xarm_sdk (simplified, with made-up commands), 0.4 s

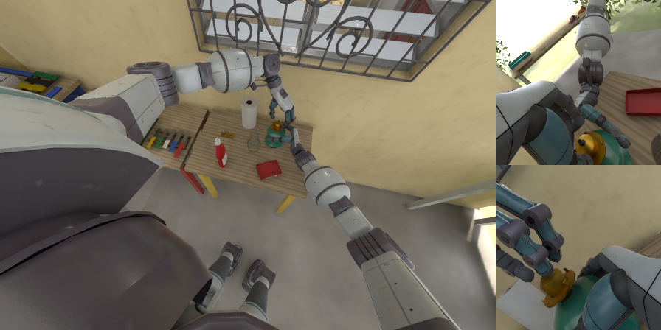R 723 210 84, 1 96 -26, 100 -2 -1, 98, tips 21 -7 153, 30 113 155, 6 111 155. L 719 207 187, 0 0 -100, 11 99 0, 49, tips 21 -23 153, 34 -92 155, 9 -93 154. Base. Camera 130 33 835, 39 24 -89, 52 -85 0
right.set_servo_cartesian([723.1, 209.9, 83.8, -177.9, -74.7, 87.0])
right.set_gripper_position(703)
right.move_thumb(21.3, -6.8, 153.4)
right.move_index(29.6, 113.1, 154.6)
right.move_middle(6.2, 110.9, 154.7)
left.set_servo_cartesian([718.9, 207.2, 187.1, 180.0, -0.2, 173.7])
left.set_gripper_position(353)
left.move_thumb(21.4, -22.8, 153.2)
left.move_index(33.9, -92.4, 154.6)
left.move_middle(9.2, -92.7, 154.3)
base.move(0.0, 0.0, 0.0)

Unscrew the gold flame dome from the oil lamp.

right.set_servo_cartesian([723.2, 209.1, 84.0, -177.8, -74.7, 86.9])
right.set_gripper_position(595)
right.move_thumb(21.9, 27.9, 156.6)
right.move_index(29.3, 82.3, 152.7)
right.move_middle(6.2, 94.8, 153.7)
left.set_servo_cartesian([718.6, 205.0, 163.2, 179.7, -0.2, 173.6])
left.set_gripper_position(280)
left.move_thumb(21.5, -25.8, 153.2)
left.move_index(33.9, -89.6, 154.6)
left.move_middle(9.2, -89.7, 154.3)
base.move(-0.1, 0.0, 0.0)
